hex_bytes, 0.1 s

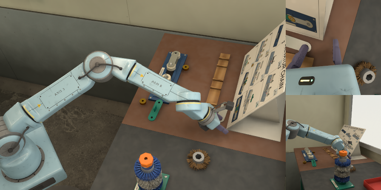R 195 1019 693, 67 73 -14, 9 -26 -96, 72. Base. Camera 1056, -8 75 66, 99 10 0

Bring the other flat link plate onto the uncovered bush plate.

7B88817F48087F5808000800800800
